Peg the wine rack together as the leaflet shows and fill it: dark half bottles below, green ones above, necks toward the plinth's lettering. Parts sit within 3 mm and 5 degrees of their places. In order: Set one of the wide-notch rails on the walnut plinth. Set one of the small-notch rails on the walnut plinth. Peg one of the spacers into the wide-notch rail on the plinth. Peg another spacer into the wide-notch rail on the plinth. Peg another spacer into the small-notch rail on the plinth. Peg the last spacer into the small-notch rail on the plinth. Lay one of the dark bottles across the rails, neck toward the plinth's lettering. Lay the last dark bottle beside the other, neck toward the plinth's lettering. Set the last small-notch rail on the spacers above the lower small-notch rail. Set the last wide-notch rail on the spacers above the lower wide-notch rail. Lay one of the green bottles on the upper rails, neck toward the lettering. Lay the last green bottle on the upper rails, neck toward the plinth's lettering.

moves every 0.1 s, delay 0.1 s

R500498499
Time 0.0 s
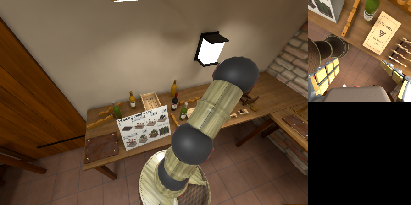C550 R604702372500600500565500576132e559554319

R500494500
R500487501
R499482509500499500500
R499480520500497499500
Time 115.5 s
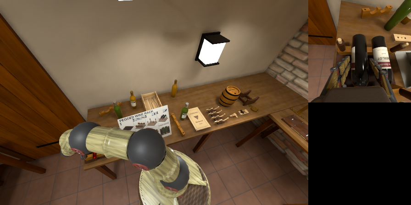C550 R379738347502585553593480529068e446602294

R496454486
R496448481
R498446479
R498444480
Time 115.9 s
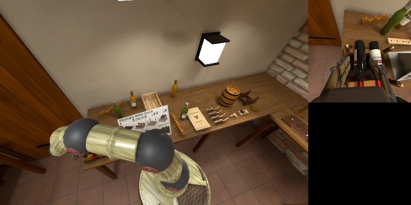C550 R377720341501585553593480530068e450590290

R499443485
R499442490
R499441496
R501445503
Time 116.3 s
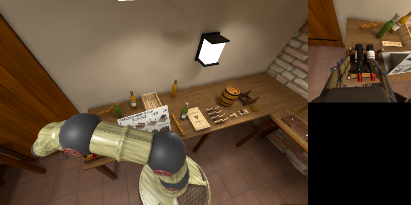C550 R376697335501585553593480530068e458577286

R503451511
R506465521
R509480528
R509498526
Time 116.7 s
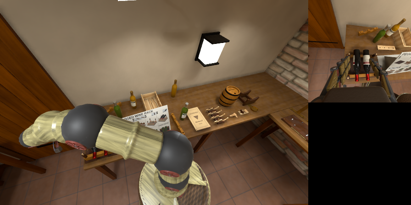C550 R377680341502585552593480530068e464567287

R507510519
R504515509
R502512503
hold
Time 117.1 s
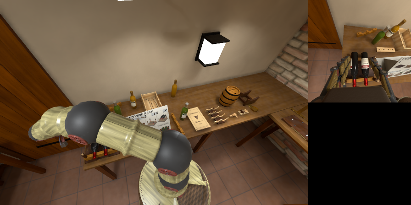C550 R379684347502585552593479529068e464569289

hold
R503498500
hold
hold
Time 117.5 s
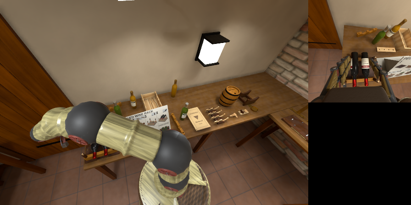C550 R379685348502585553593479529068e463569290

R501498500
B500501497
B502505487
B504510473
B506516458
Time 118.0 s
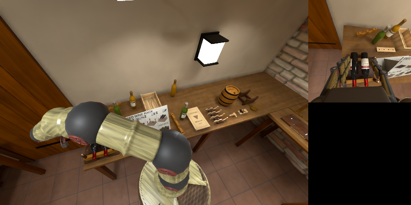C550 R379685348502585553593480529068e463569290

B508521446
B510525436
B512527429
B513529424
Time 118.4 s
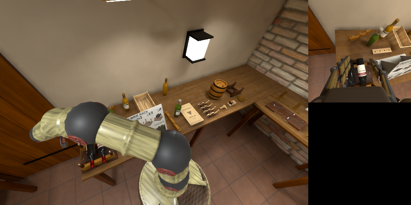C550 R378685348502585553593479529068e462570290

B513530422
B513529423
B512527428
B510524435
